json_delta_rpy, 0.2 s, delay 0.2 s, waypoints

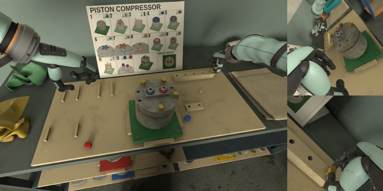R 689 -335 49, 0 0 -100, 99 12 0, 4, tips 14 25 91, 15 48 93, 6 36 55. L 426 144 223, 0 0 -100, -44 90 0, 15, tips 14 -20 91, 14 -58 91, 5 -37 62. Base. Head -1 37. Camera 207 -1 460, 63 -1 -78, -2 -100 0

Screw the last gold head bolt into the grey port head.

{"right": {"position": {"x": 0.4, "y": -0.3, "z": 9.1}, "grip": 0.00, "thumb": {"thumb_x": 0.7, "thumb_y": 5.0, "thumb_z": -2.7}, "index": {"index_x": 2.4, "index_y": -9.0, "index_z": -4.5}, "middle": {"middle_x": 0.0, "middle_y": 0.0, "middle_z": -1.6}}, "left": {"position": {"x": -0.5, "y": 0.4, "z": 0.0}, "rotation": {"roll": 0.3, "pitch": 0.1, "yaw": 0.2}, "grip": 0.17, "thumb": {"thumb_x": 0.1, "thumb_y": 0.0, "thumb_z": 0.0}, "index": {"index_x": -0.1, "index_y": 0.5, "index_z": -0.1}, "middle": {"middle_x": 0.0, "middle_y": 0.0, "middle_z": -0.3}}, "base": {"forward": 0.7, "left": -1.0, "turn_left": 0.0}}
